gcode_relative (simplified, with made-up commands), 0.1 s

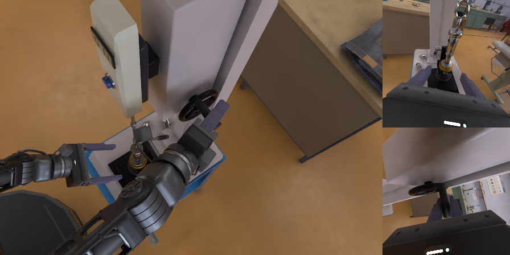R 761 -174 1261, 89 31 -33, 35 0 94, 21. L 550 -46 879, 79 -29 -54, -35 -94 0, 86. Camera 502 -311 1874, 29 21 -93, 81 -58 12

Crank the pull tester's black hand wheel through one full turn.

T1 G91 G1 X11.7 Y-0.1 Z-3.3 A0.0 B0.0 C0.0 S18.3
